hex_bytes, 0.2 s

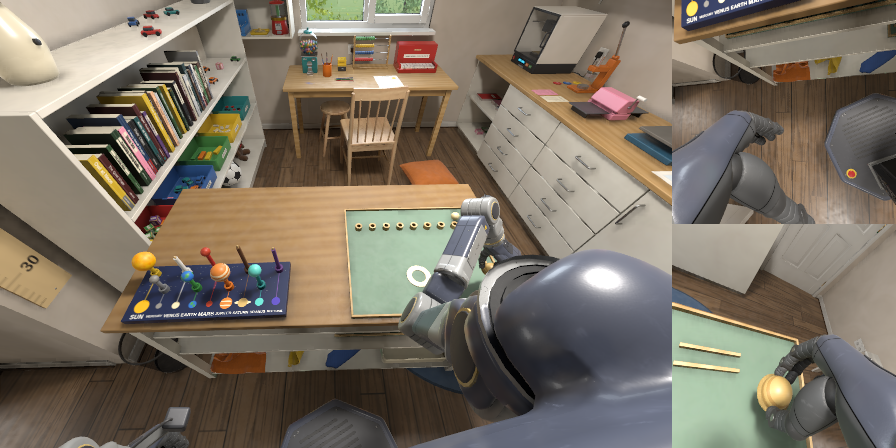R 461 639 398, 1 100 0, 91 -1 -41, 34, tips 15 22 124, 24 71 125, 6 71 125, -10 42 56, -22 42 51. L -262 592 -35, 31 85 -43, 50 -53 -68, 96, tips 15 12 123, 21 -106 124, 4 -106 125, -13 -107 122, -28 -104 102. Base. Head -26 48. Camera 728, 0 74 67, 100 0 0

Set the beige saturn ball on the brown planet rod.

75163D79A80480A649CD28008008008008008008008008008008008008008008007FC7FF801800800800000800800800800800800800800800800800800800800800800800800800800
